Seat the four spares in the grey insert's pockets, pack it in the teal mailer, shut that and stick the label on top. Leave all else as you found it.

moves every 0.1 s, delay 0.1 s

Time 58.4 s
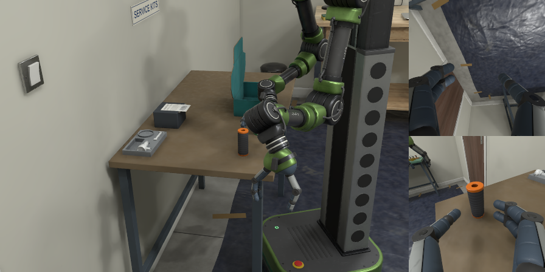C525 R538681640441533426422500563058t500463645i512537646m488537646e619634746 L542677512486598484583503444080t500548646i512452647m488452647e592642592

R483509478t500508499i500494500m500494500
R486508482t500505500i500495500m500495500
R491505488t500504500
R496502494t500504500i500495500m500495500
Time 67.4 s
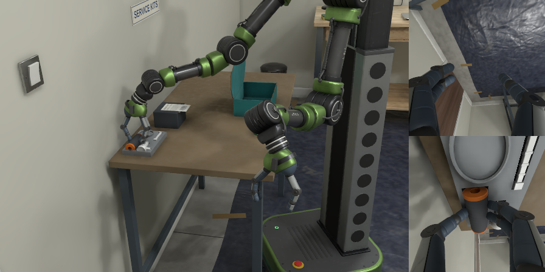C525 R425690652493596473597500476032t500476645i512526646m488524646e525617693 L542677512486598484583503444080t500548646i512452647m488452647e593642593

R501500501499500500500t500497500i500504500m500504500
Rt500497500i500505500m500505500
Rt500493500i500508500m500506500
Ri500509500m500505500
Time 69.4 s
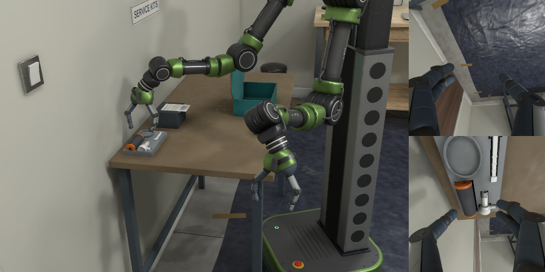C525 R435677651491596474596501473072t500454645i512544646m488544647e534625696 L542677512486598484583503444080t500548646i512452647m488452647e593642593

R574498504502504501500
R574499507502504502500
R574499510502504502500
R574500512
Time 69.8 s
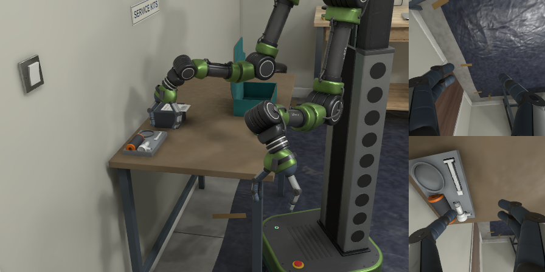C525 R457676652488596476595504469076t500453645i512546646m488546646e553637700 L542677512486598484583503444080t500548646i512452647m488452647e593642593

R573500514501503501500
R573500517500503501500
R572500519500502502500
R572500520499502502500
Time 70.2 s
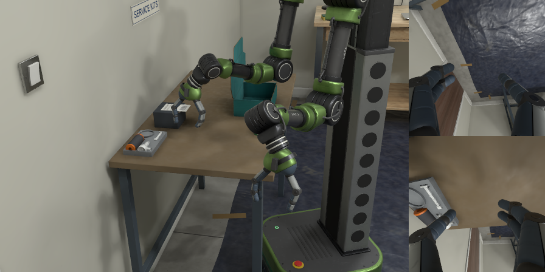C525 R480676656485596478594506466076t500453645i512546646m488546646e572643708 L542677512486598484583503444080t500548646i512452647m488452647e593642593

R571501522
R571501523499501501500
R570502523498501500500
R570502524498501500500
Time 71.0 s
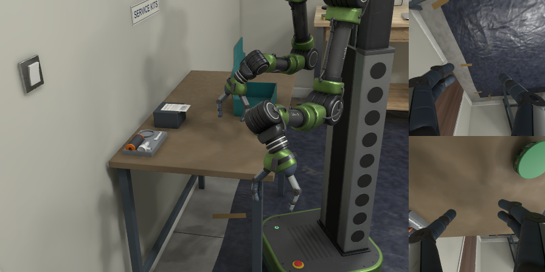C525 R524678670482595475592507463076t500453645i512546646m488546646e606640738 L542677512486598484583503444080t500548646i512452647m488452647e592642592

R567508519496502497500
R563509516496502496500
R552508513
R539506510498501497500
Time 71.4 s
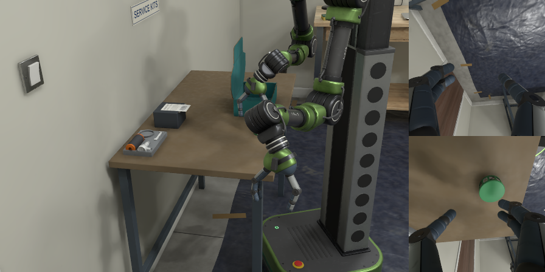C525 R544681675485595472592503460076t500453645i512546646m488546646e609633758 L542677512486598484583503444080t500548646i512452647m488452647e592642592

R524504506
hold
hold
hold
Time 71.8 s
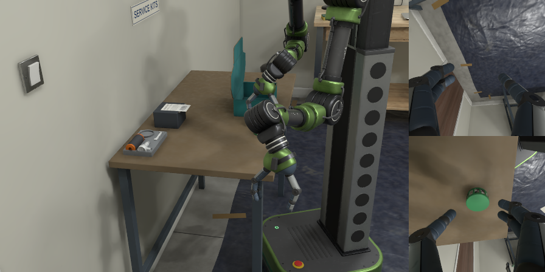C525 R552682677486594470591501460076t500453645i512546646m488546646e604629768 L542677512486598484583503444080t500548646i512452647m488452647e592642592

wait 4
R501500500
hold
hold
R500510496t500502500i500499500m500499500
R498520492t500507500i500495500m500495500
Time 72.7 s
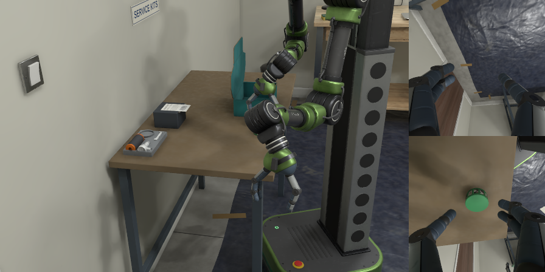C525 R552683676487595470592500460076t500453645i512546646m488546646e603629768 L542677512486598484583503444080t500548646i512452647m488452647e592642592

R497526490t500502500i500499500m500498500
R497526491t500506500i500495500m500495500
R498522493499501499500
R499519495t500505500i500495500m500495500
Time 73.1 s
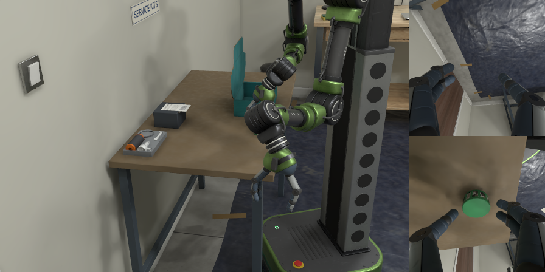C525 R551690673487595470591500460065t500459645i512542646m488541646e602631764 L542677512486598484583503444080t500548646i512452647m488452647e592642592

R499513496t500505500i500495500m500495500
R500507498500500500500t500505500i500495500m500495500
Rt500505500i500495500m500495500
Rt500505500i500495500m500495500
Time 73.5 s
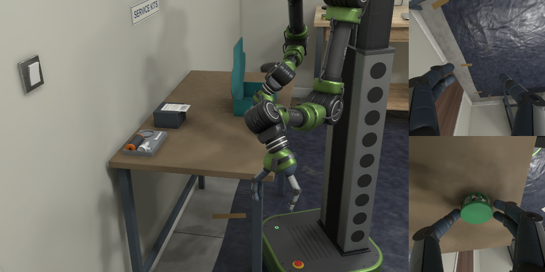C525 R551694672487594470591499459056t500464645i512537647m488537646e602632763 L542677512486598484583503444080t500548646i512452647m488452647e592642592

Rt500505500i500495500m500495500
Rt500499500i500499500m500495500
Rt500503500i500498500m500498500
Rt500508498i500494499m500495499
R501498500t500514497i500490498m500492498
R500487500t500514497i500490498m500491498
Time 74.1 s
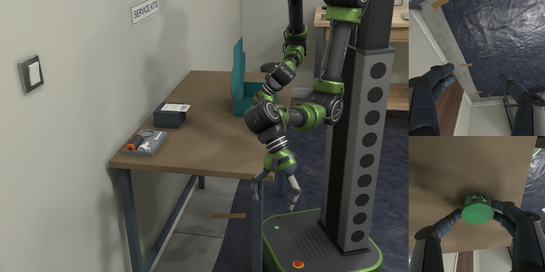C525 R551694672487595470591499459050t500467645i512534647m488533647e602632763 L542677512486598484583503444080t500548646i512452647m488452647e592642592

R497476500t500514497i500489498m500490498
R484471498500503501500
R469474497501506502500
R452480494502510503500
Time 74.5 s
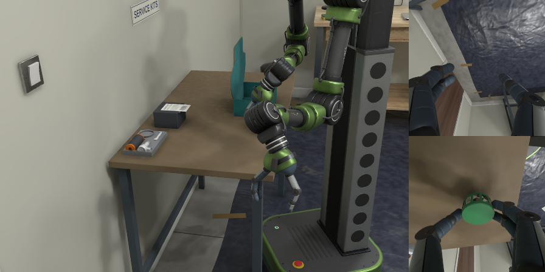C525 R548688672487595470591500458049t500468645i512534646m488533646e603632762 L542677512486598484583503444080t500548646i512452647m488452647e592642592

R440486492503512503500
R432490491503513503500
R429492492503514503500
R428493493502515503500
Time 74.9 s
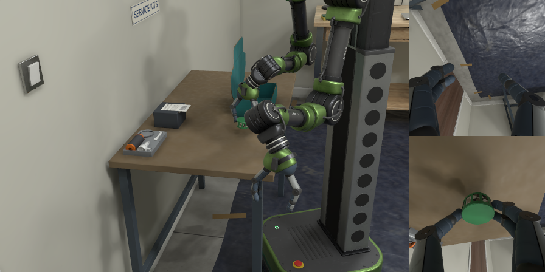C525 R527683669480595476584504446049t500468645i512534646m488533646e605640742 L542677512486598484583503444080t500548646i512452647m488452647e592642592

R428494494502515503500
R428493494501515502500
R428493495501515502500
R428493495501515501500
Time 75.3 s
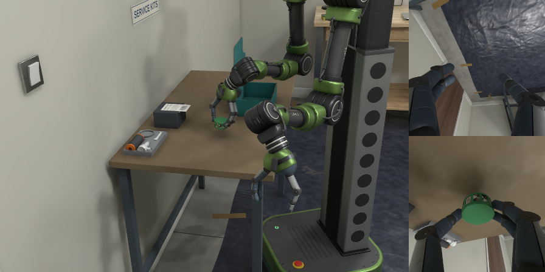C525 R507682667475595480576506435049t500468645i512534646m488533646e597643728 L542677512486598484583503444080t500548646i512452647m488452647e592642592

R428493496501515501500
R428493498500515500500
R428493500499515500500
R428493501499514500500
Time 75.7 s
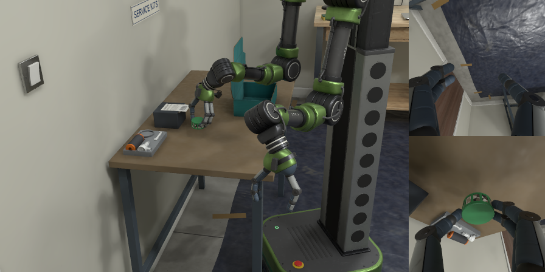C525 R481680666472595485562506422049t500468645i512534646m488533646e577644711 L542677512486598484583503444080t500548646i512452647m488452647e593642593

R428493503498514500500
R428493505498514500500
R428493506497514500500
R429493508497513499500
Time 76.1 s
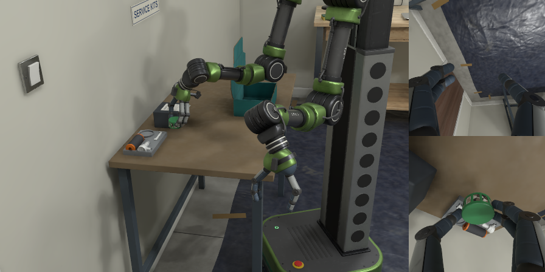C525 R461679667471595487552504414049t500468645i512534646m488533646e563640703 L542677512486598484583503444080t500548646i512452647m488452647e593642593

R430494510496513499500
R437499510496511499500
R448505510496510500500
R466513507
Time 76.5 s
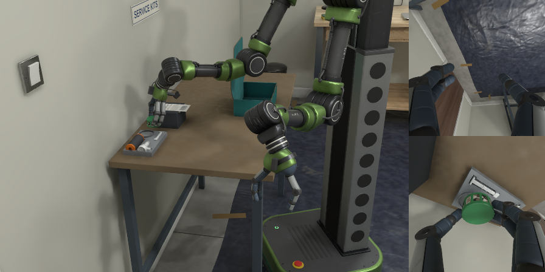C525 R440678669471595488540500408049t500468645i512534646m488533646e544632697 L542677512486598484583503444080t500548646i512452647m488452647e593642593

R482518505
R494515503
hold
R500503501
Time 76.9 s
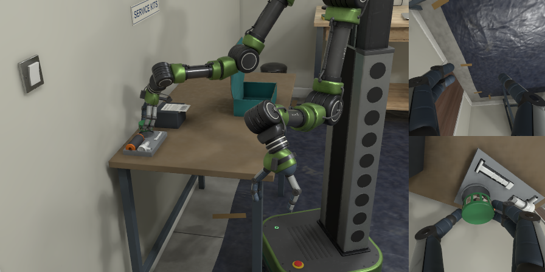C525 R433683671470595487536499407049t500468645i512534646m488533646e536627696 L542677512486598484583503444080t500548646i512452647m488452647e593642593

hold
hold
hold
R500504501500500499500
R500509502501500498500
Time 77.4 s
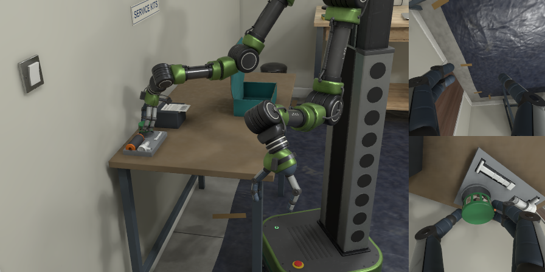C525 R433684671470595487536499407049t500468645i512534646m488533646e536626696 L542677512486598484583503444080t500548646i512452647m488452647e593642593

R500513502
R500514502t500510499i500491499m500492499
Rt500503500i500497500m500497500
Rt500499500i500501500m500501500
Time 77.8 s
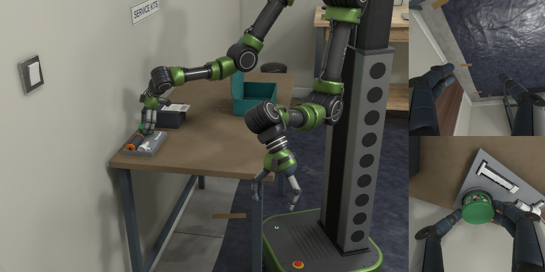C525 R433688671472595488536499407049t500467645i512534647m488533646e534625695 L542677512486598484583503444080t500548646i512452647m488452647e593642593

R501501501t500498500i500502500m500502500
Rt500497500i500503500m500503500
Rt500496500i500504500m500504500
Rt500494500i500505500m500505500
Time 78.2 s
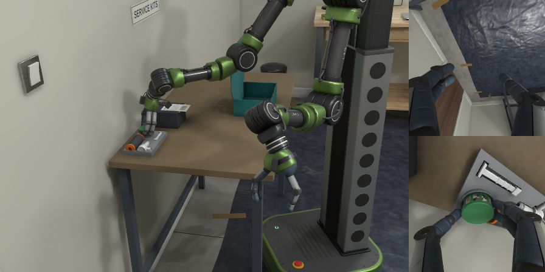C525 R433689671472595488536499407054t500465645i512537647m488535647e534625695 L542677512486598484583503444080t500548646i512452647m488452647e593642593

Ri500503500
hold
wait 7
R501487501
R501474501t500496500i500504500m500504500
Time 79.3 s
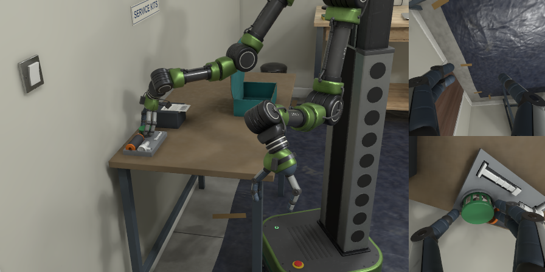C525 R433689671472595488536499407063t500459645i512540647m488540647e534625695 L542677512486598484583503444080t500548646i512452647m488452647e593642593

R501462499500499500500t500487500i500512500m500513500
R501458498501496499500t500480500i500520500m500520500
R502467493503490498500t500476500i500526500m500521500
R503479489505485497500t500476500i500519501m500522500
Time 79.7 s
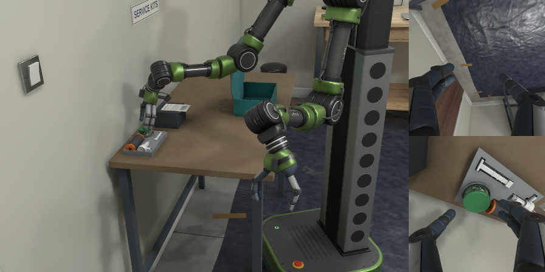C525 R433680670472595488537499407084t500448646i512550647m488550647e535626695 L542677512486598484583503444080t500548646i512452647m488452647e593642593

R506490486506480497500i500511500
R508496486506478498500i500508499m500510499
R511500487505477498500
R512503489503476499500m500502500
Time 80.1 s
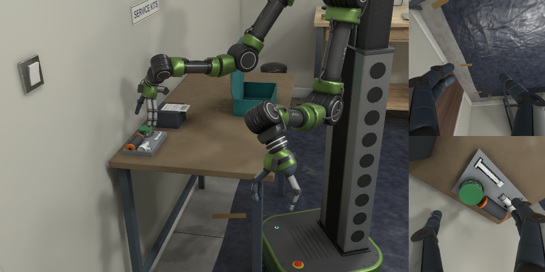C525 R434675666477597489553503415126t500425646i512570647m488572647e535626694 L542677512486598484583503444080t500548646i512452647m488452647e593642593

R512505491502476499500
R510507492502476499500
R506508493502476499500
R503510493502476498500
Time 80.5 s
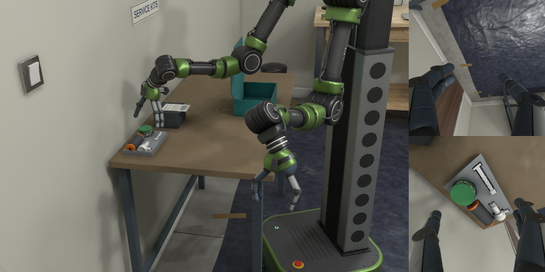C525 R438676662482597487575505434126t500424646i512574647m488574647e539629696 L542677512486598484583503444080t500548646i512452647m488452647e593642593

R498511494502476497500
R495511494502477496500
R492511494503477496500
R491511494503479496500
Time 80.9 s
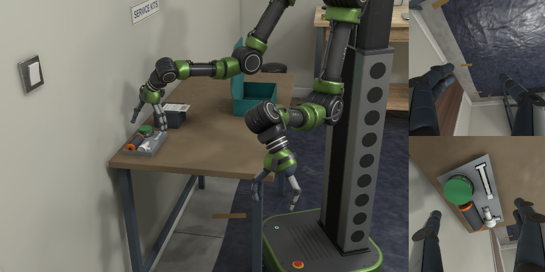C525 R438680660488598486588504453126t500424646i512574647m488574647e539628696 L542677512486598484583503444080t500548646i512452647m488452647e593642593

R493510495502482496500
R495506496501486497500
R497504498
R499501500
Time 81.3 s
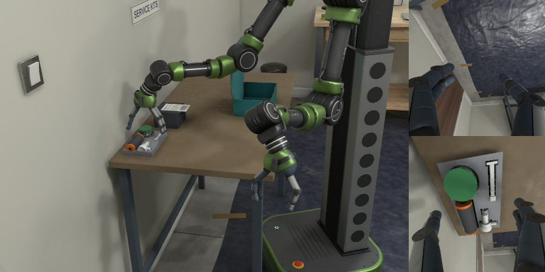C525 R435683658496599487597500474126t500424646i512574647m488574647e534625695 L542677512486598484583503444080t500548646i512452647m488452647e593642593

hold
hold
hold
R501511500500499500500t500502500i500499500m500499500
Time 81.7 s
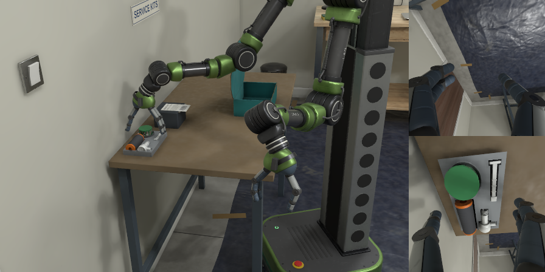C525 R435683658497599487597500476126t500424646i512574647m488574647e533625695 L542677512486598484583503444080t500548646i512452647m488452647e593642593

R501521498t500505501i500497501m500496501
R501527498t500503500i500498500m500497500
R500526497t500504501i500497501m500497501
R500523498t500501499i500498499m500499499
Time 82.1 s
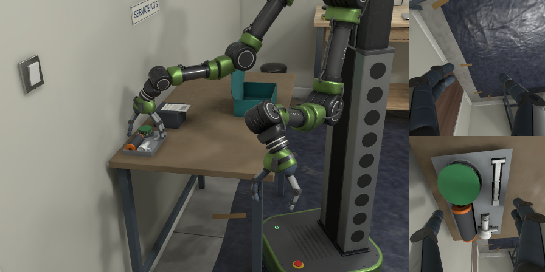C525 R435691657497599487597500477125t500429646i512571647m488571647e532624695 L542677512486598484583503444080t500548646i512452647m488452647e593642593

R500519498t500503499i500496499m500497499
R501513499t500503499m500497499
Rt500504500i500495500m500496500
Rt500505500i500495500m500495500
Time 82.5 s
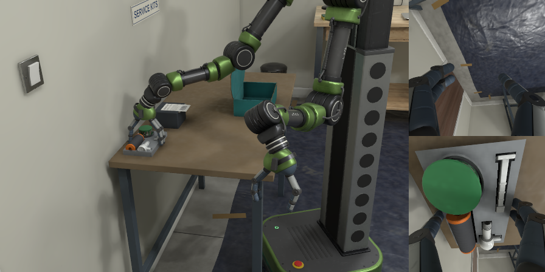C525 R434695657497599487597500477118t500432645i512567646m488567647e531623694 L542677512486598484583503444080t500548646i512452647m488452647e593642593

Rt500505500i500494500m500495500
Rt500499500i500499500m500495500
Rt500506501i500495501m500497501
Rt500513503i500491502m500492502
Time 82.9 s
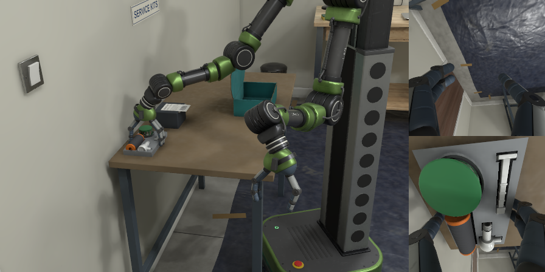C525 R435696657497599487597500477114t500433645i512564646m488564646e531623694 L542677512486598484583503444080t500548646i512452647m488452647e593642593

Rt500520503i500486503m500489503
Rt500518503m500487503
Rt500518502i500484502m500485502
R501498501t500517502
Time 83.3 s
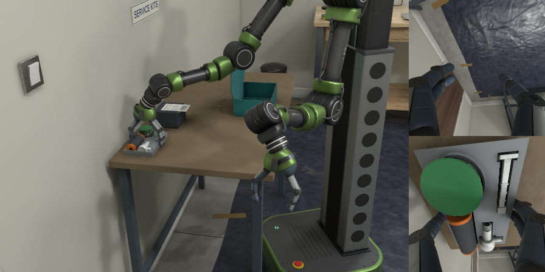C525 R435696657497599487597500477111t500436646i512564646m488564647e531623694 L542677512486598484583503444080t500548646i512452647m488452647e593642593

R501491501
R501482501
R504474500
R510472498500499501500
R523473494500498501500
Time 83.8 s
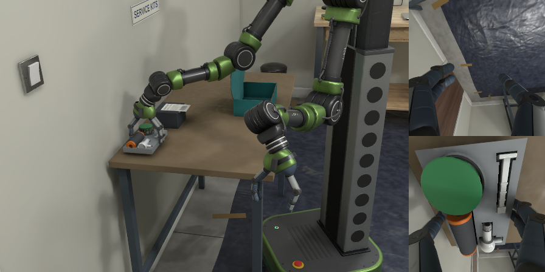C525 R435691656497599487597500477111t500436645i512564646m488564647e533624694 L541677512486598484583503444080t500548646i512452647m488452647e593642593

R538476490500497500500
R551479486500496500500
R560480484500496500500
R565481482500495500500
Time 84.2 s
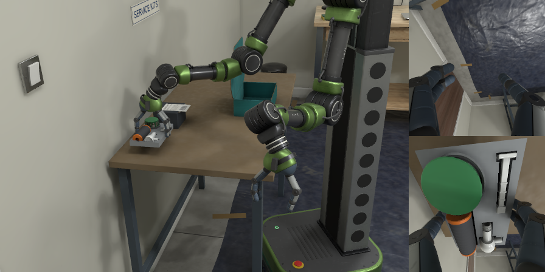C525 R446684653497599486598500480111t500436645i512564646m488564647e545632696 L542677512486598484583503444080t500548646i512452647m488452647e593642593

R567481482500495500500
R567481482500495499500
R567482482500495499500
R567482482500495499500
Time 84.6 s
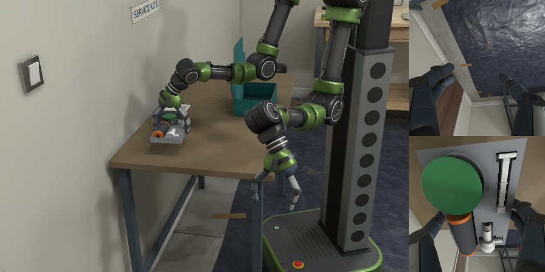C525 R466679647497599486599501485111t500436645i512564646m488564647e559638699 L542677512486598484583503444080t500548646i512452647m488452647e593642593

R568482482500494499500
R568482482500494499500
R568482482500493499500
R568483481500493500500
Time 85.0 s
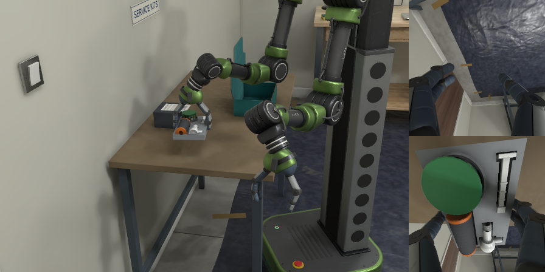C525 R487673641498599486600500491111t500436645i512564646m488564647e570642702 L542677512486598484583503444080t500548646i512452647m488452647e593642593

R567483481500492500500
R565484482500491500500
R560485484500491499500
R550488487500492499500
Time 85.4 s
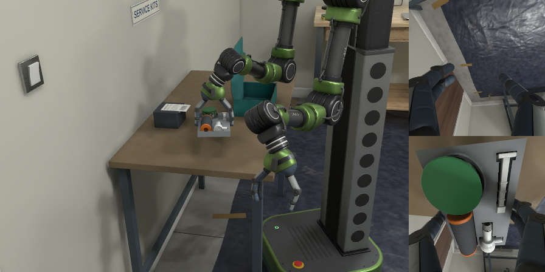C525 R508668635499599486600501500111t500436645i512564646m488564647e577643706 L542677512486598484583503444080t500548646i512452647m488452647e593642593

R537490490500494499500
R523494494500496499500
hold
R505498500
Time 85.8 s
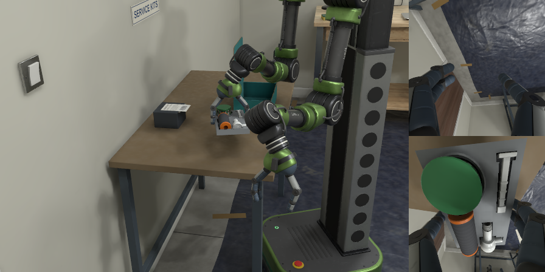C525 R519666631501599486600500506111t500436645i512564646m488564647e580644707 L542677512486598484583503444080t500548646i512452647m488452647e592642593

hold
hold
hold
hold
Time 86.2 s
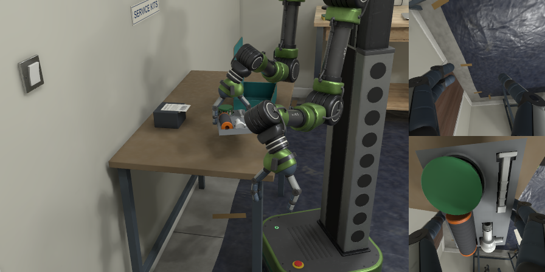C525 R520666631501599486600500506111t500436645i512564646m488564647e580644707 L542677512486598484583503444080t500548646i512452647m488452647e592642593

hold
R501498502
hold
hold
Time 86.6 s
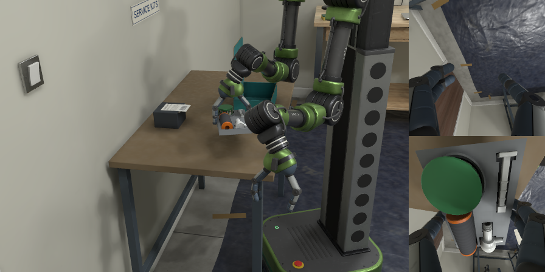C525 R520666631501599486600500506111t500436645i512564646m488564647e580644707 L542677512486598484583503444080t500548646i512452647m488452647e593642593

hold
hold
B498498498
B492493492
B483486484
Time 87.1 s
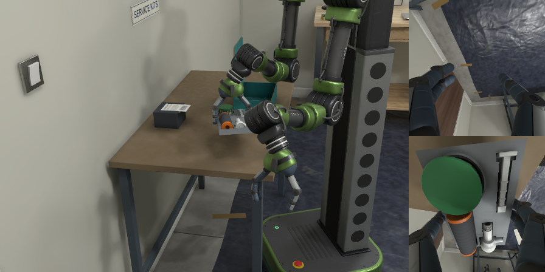C525 R520666632501599486600500506111t500436645i512564646m488564647e580644707 L541677512486598484583503444080t500548646i512452647m488452647e593642593

R502498504500500501500 B474479475
B465473467
B458468460
B453464454
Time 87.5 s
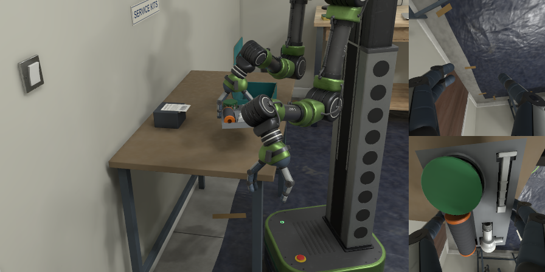C525 R527666652500599487600500498111t500436645i512564646m488564647e597644726 L539677531484598485578503437080t500548646i512452647m488452647e598642610

B450461451
B447460449
B447460448
B448461449
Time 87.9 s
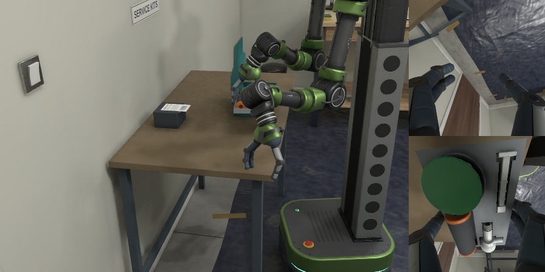C525 R545666686498599487599500483111t500436645i512564646m488564647e625644748 L539677565482598488568503426080t500548646i512452647m488452647e608642634

B451463453
B455466457
B462471463
B470476470
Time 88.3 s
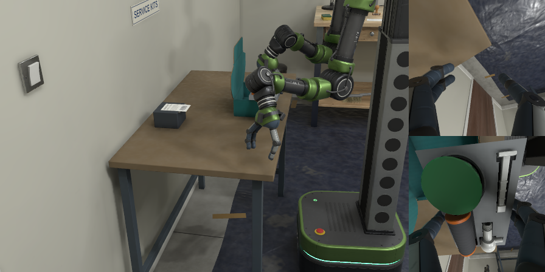C525 R563665712496599487596500471111t500436645i512564646m488564647e646644761 L542677592481598490558503419080t500548646i512452647m488452647e618642649

B478482478
B487489486
hold
hold
